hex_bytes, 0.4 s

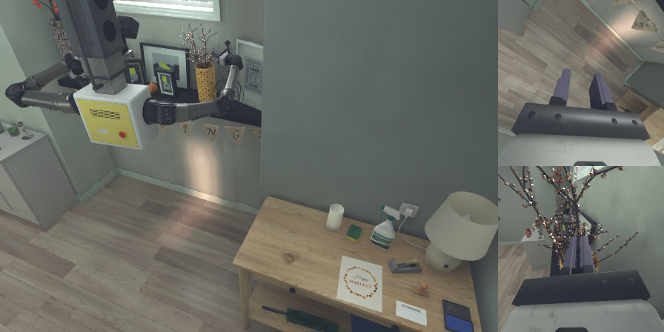R -217 627 1965, -81 -17 57, 59 -24 77, 4. L -998 748 1775, -3 92 38, 100 0 7, 34. Base. Camera 1380, 0 62 79, 100 0 0

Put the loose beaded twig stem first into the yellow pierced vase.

800800800800800800AA1800800800800800800A30800800800
